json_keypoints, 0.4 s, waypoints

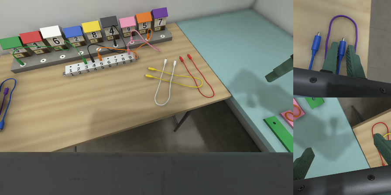R 427 -391 185, 8 1 -100, -7 100 1, 110. L 339 569 16, -68 -21 -70, -29 96 0, 17. Base. Head 0 60. Camera 213 0 441, 50 0 -87, 0 -100 0
{"right": {"points": [418.3, -392.6, 304.4, 432.3, -456.1, 184.4, 422.7, -326.4, 185.1]}, "left": {"points": [420.7, 594.2, 99.3, 333.1, 586.5, 15.5, 343.9, 551.6, 15.5]}, "base": [0.0, 0.0, 0.000], "head": [0.001, 1.052]}

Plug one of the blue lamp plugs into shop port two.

{"right": {"points": [418.4, -392.3, 304.6, 432.3, -455.8, 184.6, 422.7, -326.1, 185.3]}, "left": {"points": [419.7, 593.8, 96.6, 335.6, 579.0, 11.7, 341.5, 559.8, 11.6]}, "base": [0.5, 0.1, 0.000], "head": [-0.002, 1.051]}
